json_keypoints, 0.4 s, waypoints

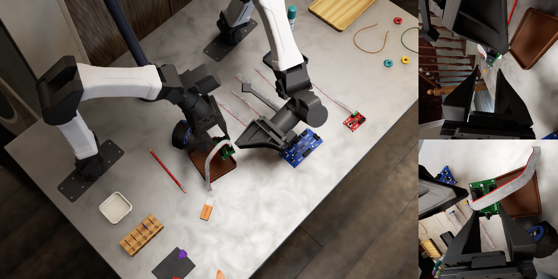R 306 -32 97, 40 23 -89, -37 -84 -38, 39. L 355 -12 116, -11 -94 -33, 0 33 -94, 35. Camera 684 -456 1246, -31 32 -90, 75 66 -3
{"right": {"points": [257.2, -58.8, 203.0, 316.6, -6.8, 107.9, 294.6, -56.6, 85.2]}, "left": {"points": [367.9, 100.1, 156.1, 355.1, -3.1, 90.2, 354.9, -21.6, 142.3]}}

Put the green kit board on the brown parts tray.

{"right": {"points": [257.2, -58.8, 202.9, 314.8, -11.1, 105.9, 296.5, -52.4, 87.1]}, "left": {"points": [367.5, 100.5, 156.9, 362.8, -4.4, 92.5, 346.6, -20.1, 143.0]}}
